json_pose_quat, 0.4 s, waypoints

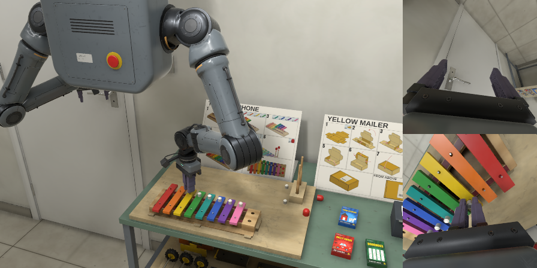R 149 -149 90, 0 0 -100, 56 83 0, 13. L 348 365 313, 39 27 -88, -57 82 0, 94. Base. Camera -972 -651 944, 83 33 -46, 36 -93 -3
{"right": {"position": [0.149, -0.149, 0.090], "rotation": [0.000, -0.294, -0.956, 0.001], "gripper": 0.013}, "left": {"position": [0.348, 0.365, 0.313], "rotation": [0.235, -0.287, 0.926, 0.075], "gripper": 0.094}, "base": [0.000, 0.000, 0.000]}

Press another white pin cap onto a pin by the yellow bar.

{"right": {"position": [0.149, -0.149, 0.087], "gripper": 0.000}}
